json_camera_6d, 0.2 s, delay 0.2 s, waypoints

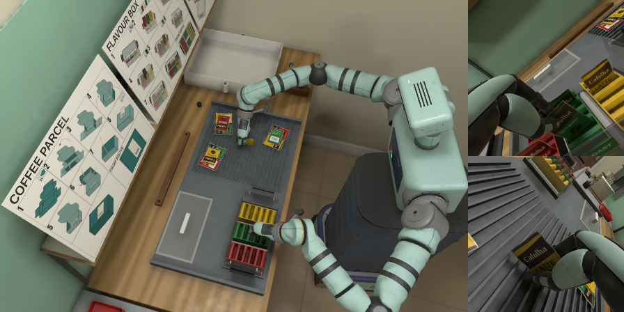R 38 -58 1576, -2 52 85, -26 82 -51, 0, tips 14 34 105, 19 44 106, 4 45 105. L 81 255 1288, -12 39 91, 97 25 2, 0, tips 12 -31 104, 18 -43 106, 3 -44 104. Base. Camera 1343, 2 -52 -85
{"right": {"position": [0.038, -0.058, 1.576], "rotation": [0.966, 0.230, -0.114, -0.256, 0.822, -0.508], "gripper": 0.000, "thumb": [0.014, 0.034, 0.105], "index": [0.019, 0.044, 0.106], "middle": [0.004, 0.045, 0.105]}, "left": {"position": [0.081, 0.255, 1.288], "rotation": [0.218, -0.886, 0.409, 0.968, 0.249, 0.024], "gripper": 0.000, "thumb": [0.012, -0.031, 0.104], "index": [0.018, -0.043, 0.106], "middle": [0.003, -0.044, 0.104]}, "base": [0.000, 0.000, 0.000]}

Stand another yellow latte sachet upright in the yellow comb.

{"right": {"position": [0.038, -0.058, 1.576], "rotation": [0.966, 0.230, -0.115, -0.256, 0.822, -0.508], "gripper": 0.000, "thumb": [0.016, 0.051, 0.098], "index": [0.017, 0.034, 0.101], "middle": [0.004, 0.039, 0.103]}, "left": {"position": [0.083, 0.258, 1.312], "rotation": [0.217, -0.830, 0.514, 0.963, 0.267, 0.024], "gripper": 0.000, "thumb": [0.014, -0.040, 0.101], "index": [0.018, -0.039, 0.104], "middle": [0.004, -0.041, 0.104]}, "base": [0.000, 0.000, 0.000]}
